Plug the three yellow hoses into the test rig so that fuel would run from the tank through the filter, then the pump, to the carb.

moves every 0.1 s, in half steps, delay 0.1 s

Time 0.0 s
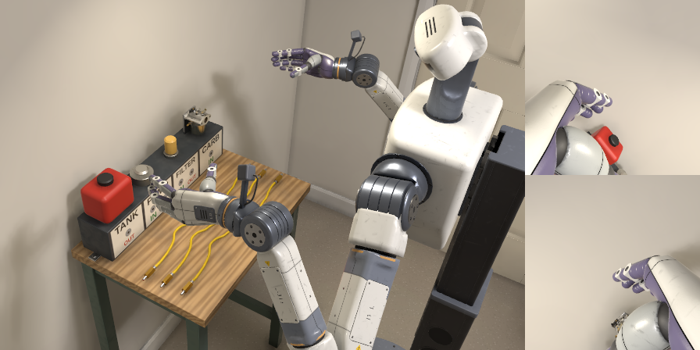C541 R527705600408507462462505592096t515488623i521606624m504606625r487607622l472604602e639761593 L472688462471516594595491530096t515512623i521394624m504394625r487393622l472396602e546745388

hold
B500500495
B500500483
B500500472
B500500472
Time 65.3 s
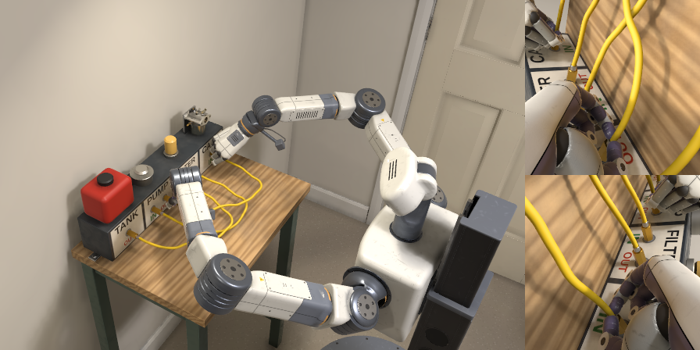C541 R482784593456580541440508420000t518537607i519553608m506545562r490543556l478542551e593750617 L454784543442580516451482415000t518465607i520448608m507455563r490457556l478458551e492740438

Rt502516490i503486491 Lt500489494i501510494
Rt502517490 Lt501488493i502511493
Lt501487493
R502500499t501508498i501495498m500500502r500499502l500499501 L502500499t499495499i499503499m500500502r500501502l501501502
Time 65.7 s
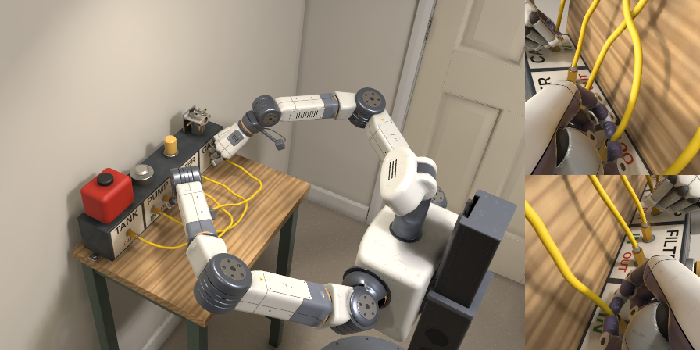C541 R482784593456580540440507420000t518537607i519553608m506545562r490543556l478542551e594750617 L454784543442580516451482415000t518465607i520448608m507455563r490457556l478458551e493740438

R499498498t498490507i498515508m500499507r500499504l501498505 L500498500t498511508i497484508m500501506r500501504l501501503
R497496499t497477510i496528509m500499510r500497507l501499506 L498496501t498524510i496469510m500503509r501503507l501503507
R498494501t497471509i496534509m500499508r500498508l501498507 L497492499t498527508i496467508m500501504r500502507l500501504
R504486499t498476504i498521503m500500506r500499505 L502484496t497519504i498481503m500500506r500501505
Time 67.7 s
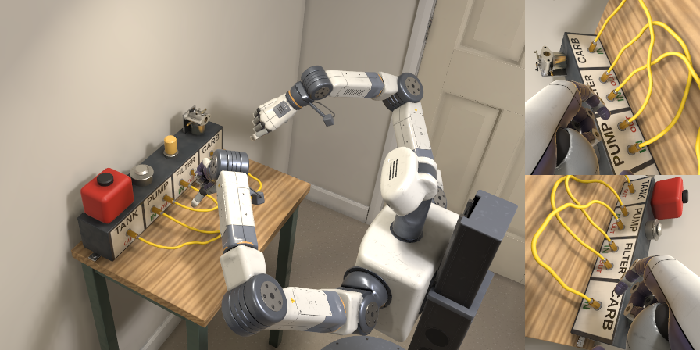C541 R515753587463582545429507430042t515508618i515585618m506544575r490540566l478539560e618735617 L474753517441581501474482405041t515492617i515414619m507457574r490460566l479461560e508729417

hold
hold
hold
hold
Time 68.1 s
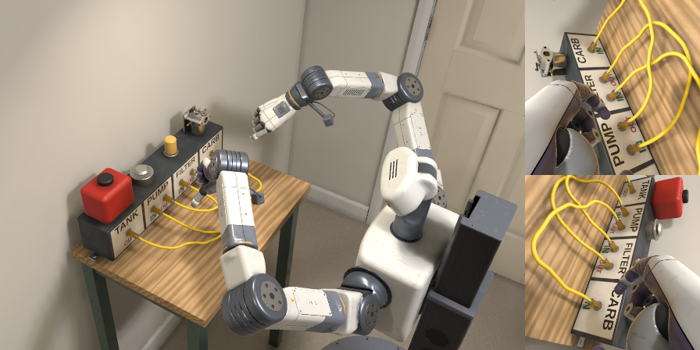C541 R515753587463582545429507430042t515508618i515585618m506544575r490540566l478539560e618735617 L474753517441581501474482405041t515492617i515414619m507457574r490460566l479461560e508729417

hold
hold
hold
hold
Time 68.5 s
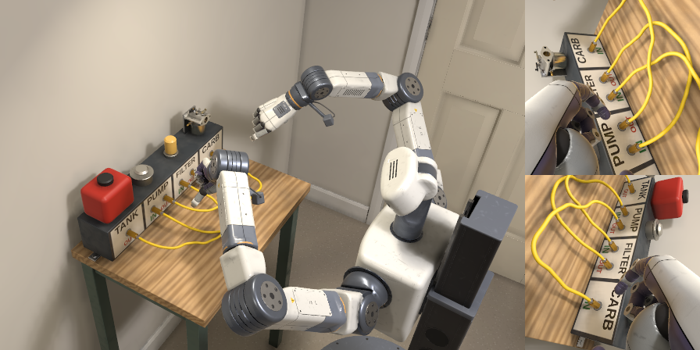C541 R515753587463582545429507430042t515508618i515585618m506544575r490540566l478539560e618735617 L474753517441581501474482405041t515492617i515414619m507457574r490460566l479461560e508729417

done
